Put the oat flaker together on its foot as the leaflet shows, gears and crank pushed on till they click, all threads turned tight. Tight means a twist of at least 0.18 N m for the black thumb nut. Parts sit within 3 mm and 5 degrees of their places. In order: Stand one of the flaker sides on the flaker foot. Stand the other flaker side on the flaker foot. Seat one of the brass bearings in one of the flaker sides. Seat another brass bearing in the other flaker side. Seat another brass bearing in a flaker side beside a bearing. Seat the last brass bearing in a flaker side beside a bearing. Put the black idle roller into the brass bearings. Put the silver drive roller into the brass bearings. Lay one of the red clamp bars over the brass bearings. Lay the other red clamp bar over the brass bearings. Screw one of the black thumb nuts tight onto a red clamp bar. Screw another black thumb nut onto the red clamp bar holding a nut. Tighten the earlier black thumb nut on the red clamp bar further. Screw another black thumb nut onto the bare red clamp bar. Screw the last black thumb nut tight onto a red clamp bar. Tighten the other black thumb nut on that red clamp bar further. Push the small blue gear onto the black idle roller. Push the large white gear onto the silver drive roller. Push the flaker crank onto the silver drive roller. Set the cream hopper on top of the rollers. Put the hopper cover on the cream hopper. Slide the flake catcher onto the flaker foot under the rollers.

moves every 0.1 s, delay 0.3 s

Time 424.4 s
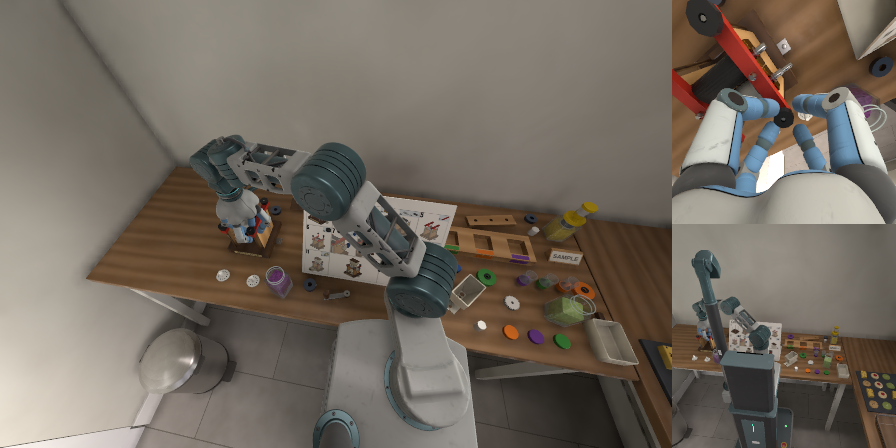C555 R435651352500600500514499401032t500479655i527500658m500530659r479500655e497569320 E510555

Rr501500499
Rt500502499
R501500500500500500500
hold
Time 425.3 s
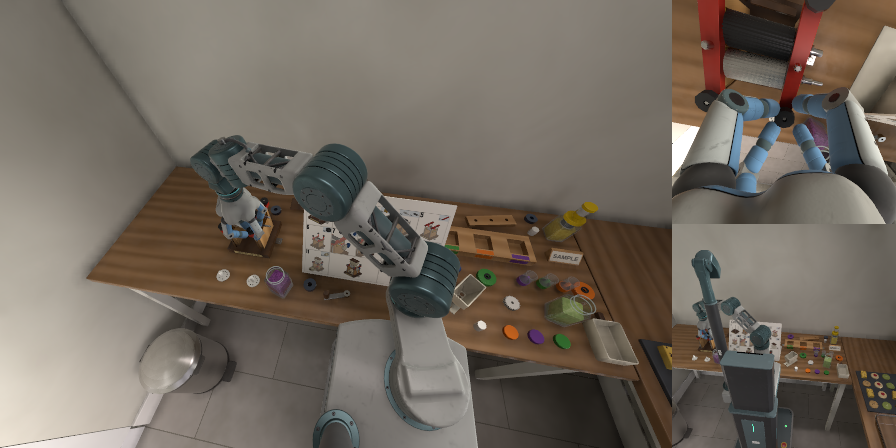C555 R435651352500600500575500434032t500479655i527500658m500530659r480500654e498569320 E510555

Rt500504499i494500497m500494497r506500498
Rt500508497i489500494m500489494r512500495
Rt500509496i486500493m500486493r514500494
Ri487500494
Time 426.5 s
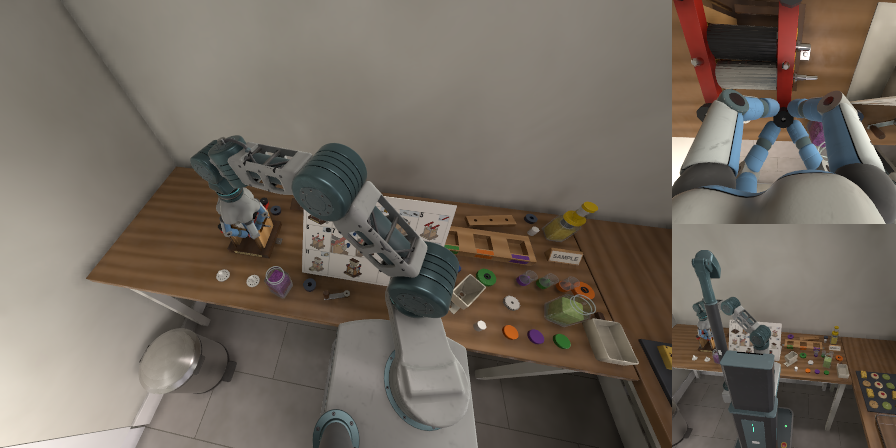C555 R435651352500600500555500416021t500479656i520500656m500519656r480500655e497569320 E510555

R500499500500556500500r508500496
R500499500500556500500t500505498
R500499500500557500500
R501499500500557500500
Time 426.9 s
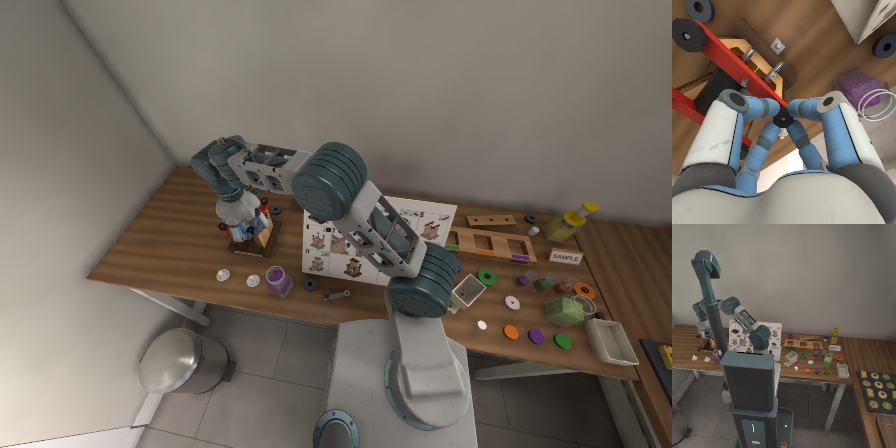C555 R435651352499600500475500403020t500479655i519500656m500518656r480500655e497568320 E510555

R501499500499556500500
R501499500499556500500
R501499499500556500500m501489495
R501499499500556500500m501489495
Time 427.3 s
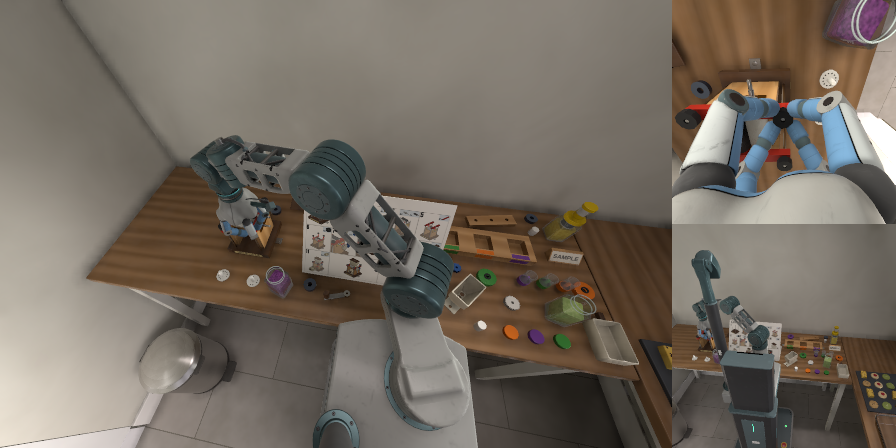C555 R435651352499600500412500453020t500479655i519500656m500518656r480500655e497567319 E510555

R501499499499556500500m501489495e500500501
R501499499499556500500m501489494r509500496
R501499499499557500500m501489494
R501499499500557500500m501489494
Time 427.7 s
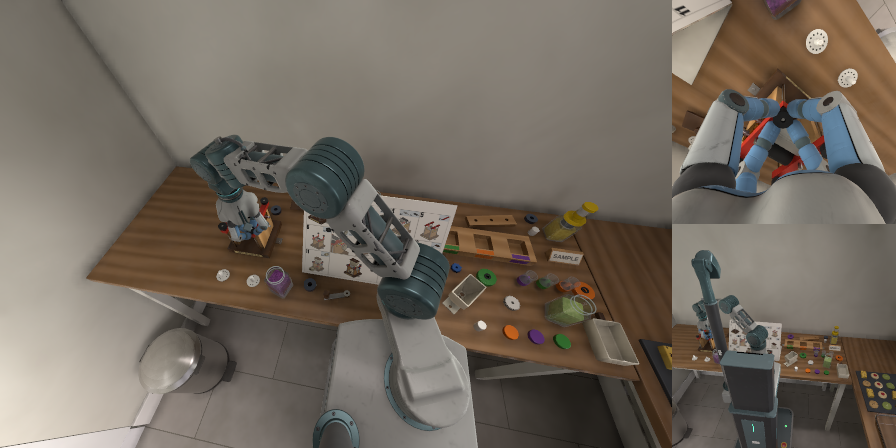C555 R435651352500600500406499533020t500479655i519500656m500518656r480500655e496565319 E510555

R501499498500556500500m501489495
R501499498500556500500m501489495
R501499498499556500500m501489494
R501499498499556500500i488501494m501489494
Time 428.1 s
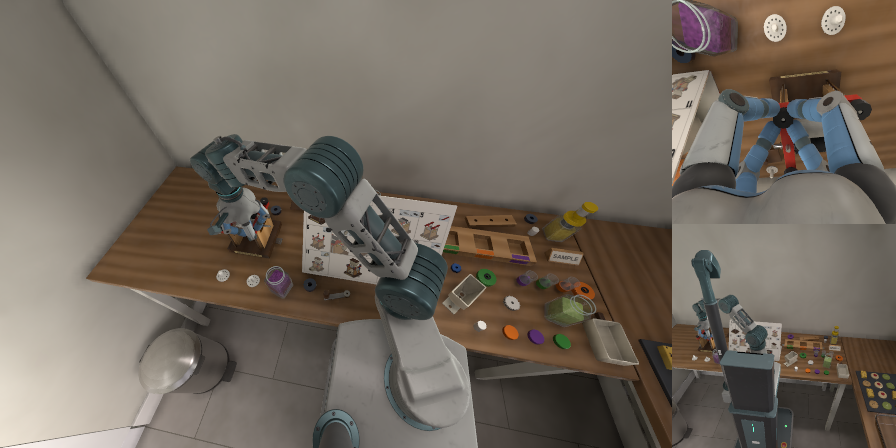C555 R435651352500600500461500592020t500480655i519500656m500518656r480500655e495565318 E510555

R500499498500556500500i488501494m501488494r508501496
R500499498500556500500i488501494m501489495r508501496
R500498498500556500500i488501494m501489495r508501496
R500499498500556500500i488501494m501489495r508501496e499499499
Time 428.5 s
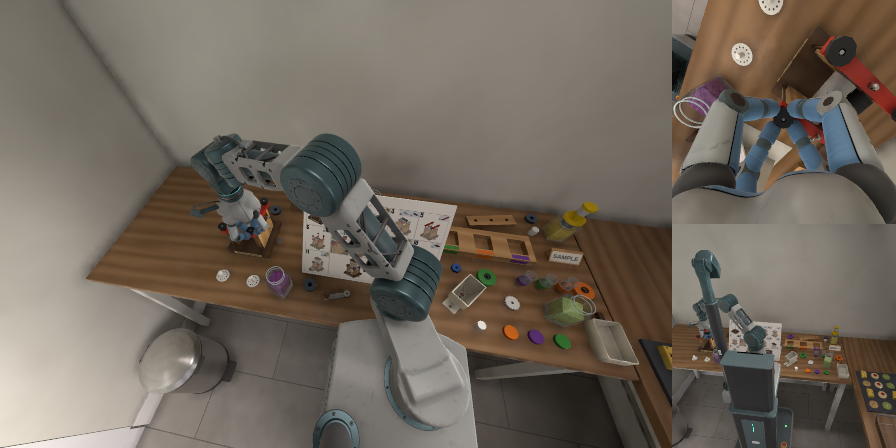C555 R435651352500600500542500591020t500480655i519500656m500518656r480500655e494563318 E510555

R499499498500556500500i488501494m501489495r508501496
R499498499500556500500i488501494m501489494r508501496
R499498499500552500500i488501494m501489494r508501496
R499498499500533500500i488501494m501489494r508501496
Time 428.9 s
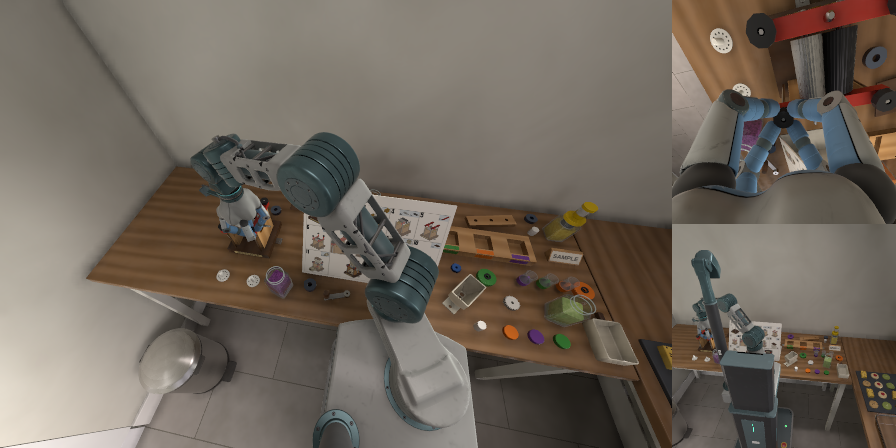C555 R435651352500600500595500530020t500479655i519500656m500518656r480500655e493562317 E510555

Ri488501494m501489495r508501496
Rt500503499i490501495m501491496r506501497
Rt500502499i491501496m501493497r505501498
Ri493501497m501494497r504501498
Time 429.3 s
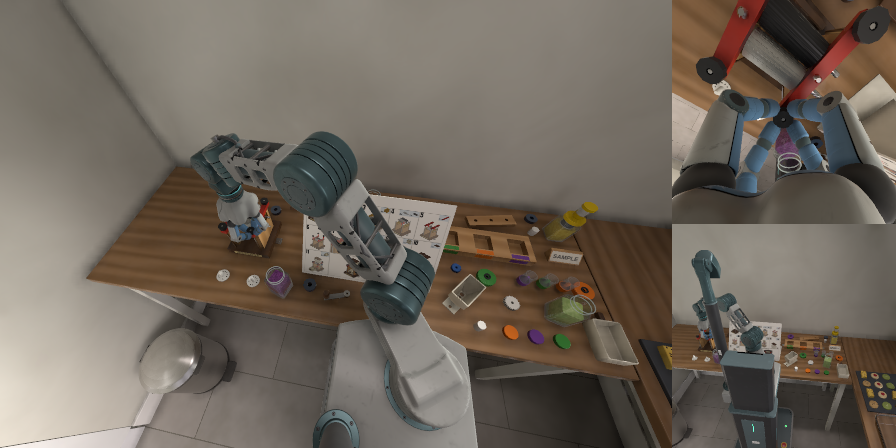C555 R435651352500600500596499471020t500479656i519500656m500518656r480500655e492561316 E510555

R499498499500497501500t500501500i497500499m500498499r502500500
R499498499500491501500t500499500i501500500m500501500r499500500
R499498499500472500500t500498500i502500500m500502500r498500500
R499499499500454500500
R500500500500445500500i500500499
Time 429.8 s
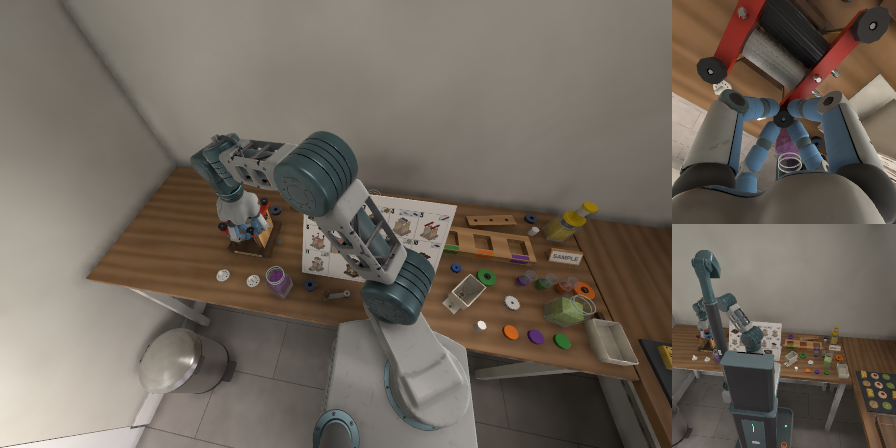C555 R435651352500600500596500474022t500479656i520500657m500519656r480500655e493561316 E510555

R501500500500444500500r501500500
R500500500500444500500m500499499r501500500
R500500500500444500500
R500500500500444500500
